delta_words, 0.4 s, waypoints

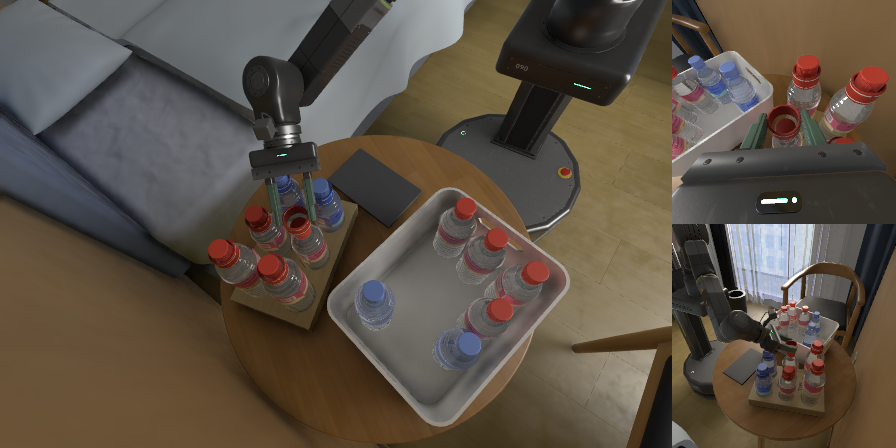R -138 534 261, 8 57 -82, -99 -1 -11, 47. Camera 1450, -11 90 41, 99 12 0

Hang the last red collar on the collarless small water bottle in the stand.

R down 25 near 1 tipaway 0 close 1
